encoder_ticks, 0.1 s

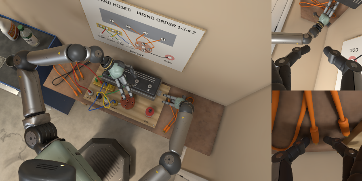R joints 89 8 -115 41 -45 22 8, 778 -70 20, 28 32 -91, -61 79 9, 26, tips 0 -23 145, 23 100 132, 0 21 147, -23 102 130. L joints 120 61 -92 109 -54 28 19, 569 143 396, 34 -69 -64, 80 56 -19, 26, tips 0 23 145, 23 -103 129, 0 -21 147, -23 -99 133. Torso joints 702. Base. Camera 349 -110 1309, 20 22 -96, 73 -68 0
3056,2142,736,2511,1536,2295,2142,26,0,-23,145,23,100,132,0,21,147,-23,102,130,3413,2742,998,3291,1439,2366,2263,26,0,23,145,23,-103,129,0,-21,147,-23,-99,133,702,0,0,2048

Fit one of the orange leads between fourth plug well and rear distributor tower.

3049,2139,736,2509,1540,2291,2142,26,0,-24,145,23,99,132,0,21,146,-23,103,130,3412,2741,998,3289,1439,2367,2262,26,0,23,145,23,-103,129,0,-21,147,-23,-103,129,702,0,0,2048
